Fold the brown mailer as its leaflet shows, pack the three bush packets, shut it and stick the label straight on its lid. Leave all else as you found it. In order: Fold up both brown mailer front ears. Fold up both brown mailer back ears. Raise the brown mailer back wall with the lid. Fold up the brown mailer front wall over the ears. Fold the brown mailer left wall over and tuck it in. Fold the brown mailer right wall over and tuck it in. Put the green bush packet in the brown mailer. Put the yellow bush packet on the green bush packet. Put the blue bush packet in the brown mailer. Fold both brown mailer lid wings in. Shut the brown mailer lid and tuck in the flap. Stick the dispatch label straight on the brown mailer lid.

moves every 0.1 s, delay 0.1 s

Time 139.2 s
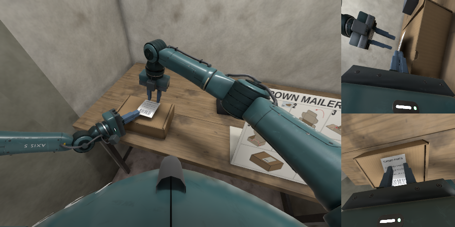C549 R482600358490599503596511473030e548555310 L468602342571509569497599489000e379551272 E500548

R491521502499500495500 L500504500499500500500
R494520501 L500502500
R498516500
R501511501
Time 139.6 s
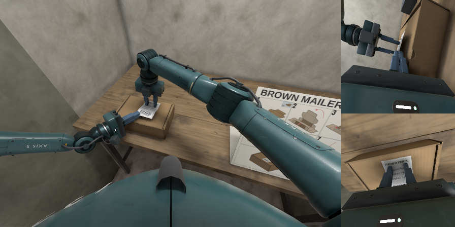C549 R478608359495600501596505474030e538555308 L468604342571510569497599488000e379551273 E500548

L500500500500500500513
L500499500
L500497500
hold
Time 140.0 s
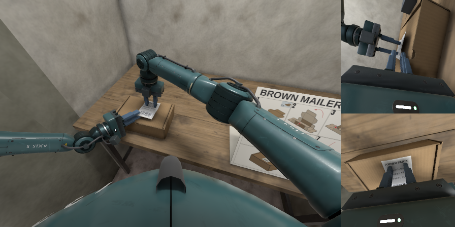C549 R478608359496600502596505474030e537555308 L468603342571510569497599489013e379551273 E500548

L498499500
L492499494
R501509501 L485498486
R500501500 L476495479
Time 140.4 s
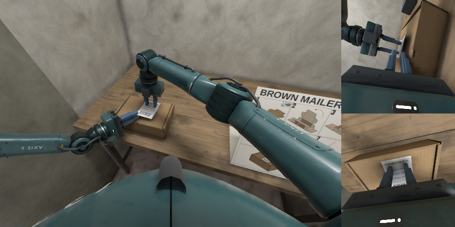C549 R478608359496600502596504474030e537555308 L466602340571510569497599489013e378551271 E500548

R499493496 L472491476499500500540
R495494481 L479488483500500500540
R492501469e519512501 L489486493500501500540
R494511477 L494486500500501500540
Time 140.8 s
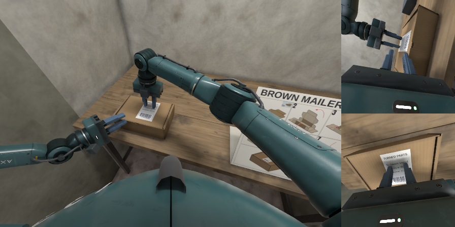C549 R477606353495600502596505474030e540557308 L457598331571511569497599488031e372546257 E500548

R498514491 L493486502500500500540
R500511498 L492487501500500500536
R500509498 L493487501
R499501498 L493487501
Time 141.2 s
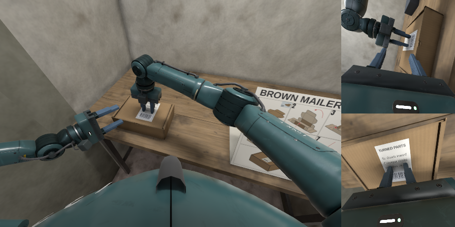C549 R476608350495600503596505474029e542559308 L454592332571511569497599488067e370544251 E500548

R498493494 L493487501
R494494480 L493486500
R492501470 L493487500
R494510477 L495492500
